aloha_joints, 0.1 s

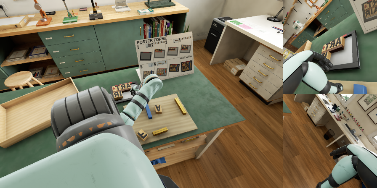R joints 25 33 -10 133 81 -140 89, 414 -224 1061, 0 0 -100, 100 0 0, 81, tips 13 -10 103, 18 89 104, 3 90 105. L joints 3 18 28 98 22 -131 129, 277 567 869, -2 6 -100, 44 -90 -6, 43, tips 13 -12 104, 18 -67 105, 4 -68 105. Torso joints 345. Base. Head 61 46. Camera 50 71 1475, 30 61 -73, 88 -48 -3
[0.057, 0.310, 0.483, 1.715, 0.379, -2.291, 2.252, 0.53, 0.013, -0.012, 0.104, 0.018, -0.067, 0.105, 0.004, -0.068, 0.105, 0.431, 0.571, -0.169, 2.320, 1.407, -2.449, 1.558, 1.00, 0.013, -0.010, 0.103, 0.018, 0.089, 0.104, 0.003, 0.090, 0.105, 0.345, 0.000, 0.000, 0.000, 1.070, 0.806]

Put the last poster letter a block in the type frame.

[0.278, 0.134, 0.600, 1.612, 0.241, -2.493, 2.493, 0.53, 0.013, -0.012, 0.104, 0.018, -0.067, 0.105, 0.004, -0.067, 0.105, 0.431, 0.572, -0.167, 2.322, 1.411, -2.451, 1.561, 1.00, 0.013, -0.010, 0.103, 0.018, 0.089, 0.104, 0.003, 0.090, 0.105, 0.345, 0.000, 0.000, -0.001, 1.070, 0.806]
